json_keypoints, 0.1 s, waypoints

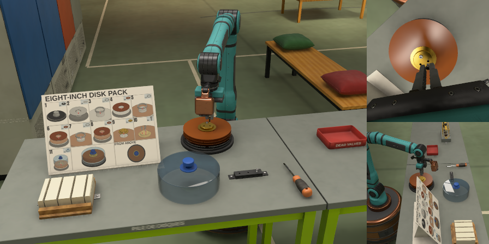R 589 -27 121, 0 0 -100, 5 100 0, 10. Base. Camera 1937 138 814, -87 -18 -47, -18 98 -3
{"arm": {"points": [589.4, -27.4, 240.7, 588.5, -42.2, 120.7, 589.9, -12.7, 120.6]}, "base": [0.0, 0.0, 0.000]}

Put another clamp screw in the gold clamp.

{"arm": {"points": [589.7, -26.5, 229.1, 589.0, -36.4, 109.1, 589.9, -16.4, 109.1]}, "base": [-0.1, -0.1, 0.000]}
